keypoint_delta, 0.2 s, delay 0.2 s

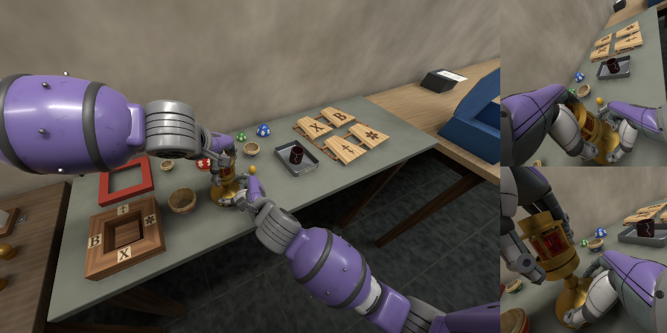R -58 461 313, -74 59 31, 38 -1 93, 49, tips 23 4 124, 18 91 125, 7 45 63, -10 43 56. L -66 365 310, 0 100 -1, -34 -1 -94, 64, tips 15 -8 124, 21 -86 126, 4 -86 125, -12 -86 121. Base. Head -10 49. Camera 1294, 0 75 66, 100 0 0

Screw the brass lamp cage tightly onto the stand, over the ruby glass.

R499510501507502511496504483t492514500i498486500m500500500r500500500 L500500506568500509435500490t500500500i500500500m500500500r500500500 B500500500
